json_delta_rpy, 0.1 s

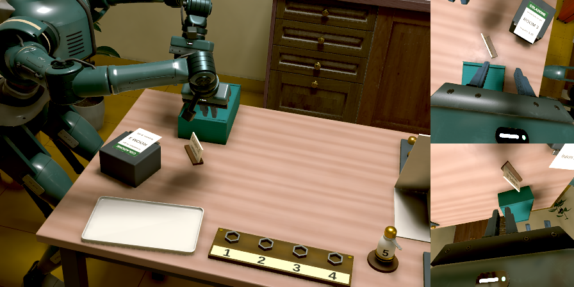R 561 -263 176, 3 53 -85, -100 5 0, 13. L 470 -130 176, -4 -47 -88, -99 12 -2, 54. Base. Camera 781 -1567 977, -13 82 -56, 98 18 4

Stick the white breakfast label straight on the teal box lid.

{"left": {"position": {"x": -7.2, "y": -10.0, "z": -0.6}, "rotation": {"roll": -1.3, "pitch": -3.6, "yaw": -7.9}}}
